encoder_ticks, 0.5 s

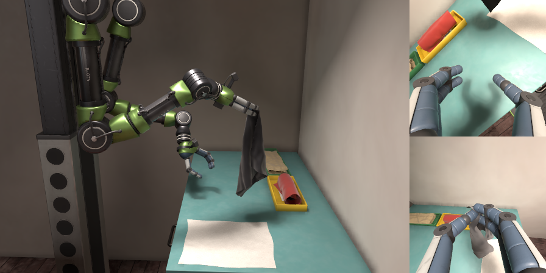R joints -15 -7 128 41 -63 71, 559 -40 1236, 88 15 -46, 17 -99 0, 0, tips 0 -8 146, 12 1 146, -12 3 147. L joints 7 -26 106 37 -81 14, 381 155 931, 65 -19 -74, -63 -68 -38, 54, tips 0 36 145, 12 -35 146, -12 -35 147. Torso joints 833. Base. Camera 460 -1223 1491, -6 96 -28, 100 6 -1
1881,1965,3500,2514,1333,2856,0,0,-8,146,12,1,146,-12,3,147,2125,1756,3250,2463,1132,2212,54,0,36,145,12,-35,146,-12,-35,147,833,0,0,2048

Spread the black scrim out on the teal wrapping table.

1753,2007,3467,2306,1423,3047,0,0,17,131,12,-16,137,-12,-16,137,2057,1711,3220,2659,1383,2225,55,0,37,145,12,-35,147,-12,-36,147,833,0,0,2048
